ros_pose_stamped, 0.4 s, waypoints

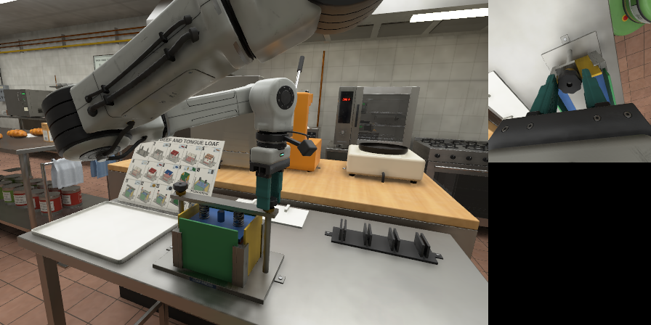R 525 170 194, 0 0 -100, -100 -1 0, 41. Base. Camera 56 -87 400, 80 56 -22, 58 -82 3
pose: {position: {x: 0.5247, y: 0.1705, z: 0.1943}, orientation: {x: -0.712, y: 0.702, z: -0.001, w: 0.001}}
gripper: {position: 0.0405}
base: {forward: 0.0000, left: 0.0000, turn_left: 0.000}

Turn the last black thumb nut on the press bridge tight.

pose: {position: {x: 0.5245, y: 0.1703, z: 0.1940}, orientation: {x: -0.866, y: 0.499, z: -0.001, w: 0.002}}
